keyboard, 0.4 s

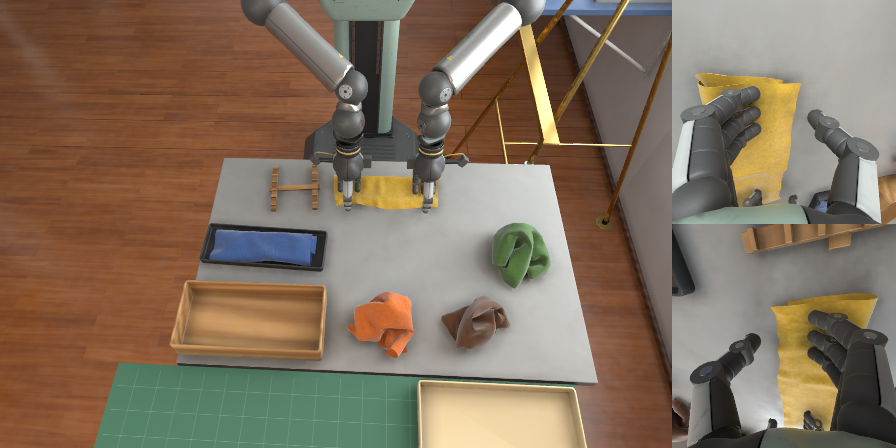R -5 1065 774, -1 98 -20, 5 20 98, 51, tips 0 -35 145, 23 34 146, 0 34 147, -23 34 146. L 196 1065 762, 0 97 -22, -5 -22 -97, 52, tips 0 36 145, 23 -33 146, 0 -34 146, -23 -34 146. Base. Camera 1870, -3 84 54, 100 4 0

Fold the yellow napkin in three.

R> d1 w12 z2 index 0 1 1 middle 0 1 0 ring 0 0 1 L> w11 middle 0 -1 0 ring 0 -1 0
